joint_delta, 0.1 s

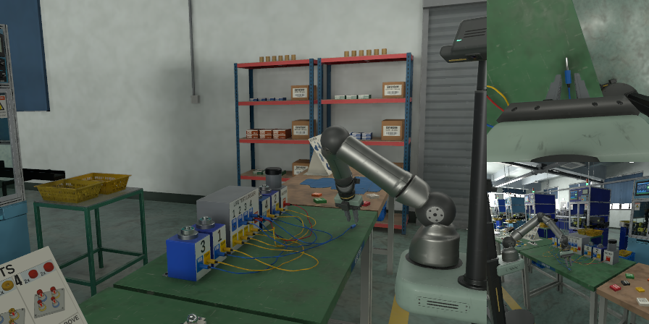R joints 0 54 -62 109 47 33 24, 364 -435 44, -11 -41 -91, -97 26 0, 24. Torso joints 519. Base. Camera 52 1442 587, 40 -91 -15, -92 -40 -3

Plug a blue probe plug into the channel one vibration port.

R506505510500506491498500 B500500500
